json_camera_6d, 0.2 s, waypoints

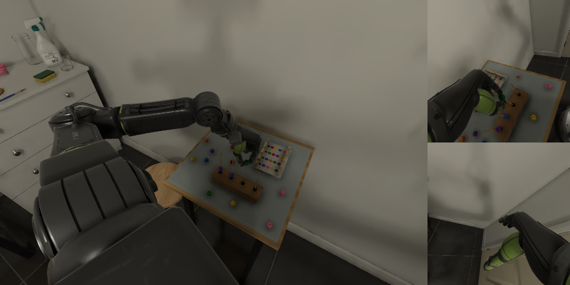R 513 177 164, 0 70 72, 78 -45 44, 96, tips 15 -12 123, 21 106 124, 4 106 125, -13 107 122, -28 104 102. L 100 55 620, 7 80 60, -91 29 -28, 6, tips 16 -31 124, 16 -59 126, 6 -44 68, -10 -41 61, -22 -40 55. Base. Head 51 46. Camera 636, 0 -70 -72
{"right": {"position": [0.513, 0.177, 0.164], "rotation": [-0.623, -0.560, 0.546, 0.782, -0.446, 0.436], "gripper": 0.096, "thumb": [0.015, -0.012, 0.123], "index": [0.021, 0.106, 0.124], "middle": [0.004, 0.106, 0.125], "ring": [-0.013, 0.107, 0.122], "little": [-0.028, 0.104, 0.102]}, "left": {"position": [0.100, 0.055, 0.620], "rotation": [0.401, 0.532, -0.746, -0.914, 0.290, -0.284], "gripper": 0.006, "thumb": [0.016, -0.031, 0.124], "index": [0.016, -0.059, 0.126], "middle": [0.006, -0.044, 0.068], "ring": [-0.010, -0.041, 0.061], "little": [-0.022, -0.040, 0.055]}, "base": [0.000, 0.000, 0.000], "head": [0.897, 0.797]}

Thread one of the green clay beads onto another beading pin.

{"right": {"position": [0.512, 0.177, 0.164], "rotation": [-0.623, -0.560, 0.545, 0.782, -0.446, 0.435], "gripper": 0.096, "thumb": [0.015, -0.012, 0.123], "index": [0.021, 0.106, 0.124], "middle": [0.004, 0.106, 0.125], "ring": [-0.013, 0.107, 0.122], "little": [-0.028, 0.104, 0.102]}, "left": {"position": [0.100, 0.077, 0.642], "rotation": [0.402, 0.538, -0.741, -0.914, 0.287, -0.287], "gripper": 0.000, "thumb": [0.016, -0.034, 0.124], "index": [0.017, -0.055, 0.125], "middle": [0.006, -0.044, 0.069], "ring": [-0.011, -0.041, 0.061], "little": [-0.021, -0.040, 0.055]}, "base": [0.000, 0.000, 0.000], "head": [0.896, 0.797]}
